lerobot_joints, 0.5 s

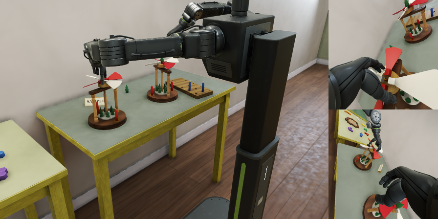R joints 102 43 -89 128 75 -65 50, 429 -33 1202, 0 0 -100, 75 66 0, 25, tips 13 20 104, 20 58 105, 5 59 105, -9 33 55, -18 33 49. L joints 87 63 -97 86 103 -45 -22, 581 310 1077, 0 -1 -100, -78 63 -1, 70, tips 12 2 105, 20 -80 105, 5 -81 106, -8 -34 55, -18 -33 50. Torso joints 856. Base. Camera -509 995 1521, 63 -64 -44, -72 -70 0
{"right_j1.pos": 101.8, "right_j2.pos": 42.6, "right_j3.pos": -89.4, "right_j4.pos": 128.1, "right_j5.pos": 74.6, "right_j6.pos": -65.4, "right_j7.pos": 49.9, "right_grip.pos": 32, "right_thumb_x.pos": 12.5, "right_thumb_y.pos": 20.5, "right_thumb_z.pos": 104.1, "right_index_x.pos": 19.7, "right_index_y.pos": 58.2, "right_index_z.pos": 105.3, "right_middle_x.pos": 5.3, "right_middle_y.pos": 58.8, "right_middle_z.pos": 104.8, "right_ring_x.pos": -8.6, "right_ring_y.pos": 33.4, "right_ring_z.pos": 55.3, "right_little_x.pos": -17.7, "right_little_y.pos": 33.2, "right_little_z.pos": 49.5, "left_j1.pos": 86.8, "left_j2.pos": 62.9, "left_j3.pos": -96.5, "left_j4.pos": 86.4, "left_j5.pos": 102.6, "left_j6.pos": -44.9, "left_j7.pos": -21.8, "left_grip.pos": 87, "left_thumb_x.pos": 12.4, "left_thumb_y.pos": 1.9, "left_thumb_z.pos": 104.7, "left_index_x.pos": 20.2, "left_index_y.pos": -80.5, "left_index_z.pos": 105.4, "left_middle_x.pos": 4.7, "left_middle_y.pos": -80.6, "left_middle_z.pos": 105.8, "left_ring_x.pos": -8.4, "left_ring_y.pos": -33.6, "left_ring_z.pos": 55.5, "left_little_x.pos": -17.8, "left_little_y.pos": -33.1, "left_little_z.pos": 49.6, "t1.pos": 855.8, "forward.pos": 0.0, "left.pos": 0.0, "turn_left.pos": 0.0}

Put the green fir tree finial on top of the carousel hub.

{"right_j1.pos": 101.3, "right_j2.pos": 42.7, "right_j3.pos": -89.0, "right_j4.pos": 128.1, "right_j5.pos": 74.4, "right_j6.pos": -65.6, "right_j7.pos": 49.7, "right_grip.pos": 32, "right_thumb_x.pos": 12.5, "right_thumb_y.pos": 20.4, "right_thumb_z.pos": 104.0, "right_index_x.pos": 19.8, "right_index_y.pos": 58.2, "right_index_z.pos": 105.3, "right_middle_x.pos": 5.3, "right_middle_y.pos": 58.8, "right_middle_z.pos": 104.8, "right_ring_x.pos": -8.6, "right_ring_y.pos": 33.4, "right_ring_z.pos": 55.3, "right_little_x.pos": -17.4, "right_little_y.pos": 33.2, "right_little_z.pos": 49.6, "left_j1.pos": 94.5, "left_j2.pos": 58.3, "left_j3.pos": -99.1, "left_j4.pos": 89.6, "left_j5.pos": 93.9, "left_j6.pos": -47.7, "left_j7.pos": -2.3, "left_grip.pos": 50, "left_thumb_x.pos": 12.5, "left_thumb_y.pos": -14.5, "left_thumb_z.pos": 104.9, "left_index_x.pos": 20.2, "left_index_y.pos": -66.3, "left_index_z.pos": 105.5, "left_middle_x.pos": 5.5, "left_middle_y.pos": -66.7, "left_middle_z.pos": 105.8, "left_ring_x.pos": -8.4, "left_ring_y.pos": -33.6, "left_ring_z.pos": 55.4, "left_little_x.pos": -17.6, "left_little_y.pos": -33.1, "left_little_z.pos": 49.8, "t1.pos": 856.6, "forward.pos": -0.1, "left.pos": 0.1, "turn_left.pos": 0.0}
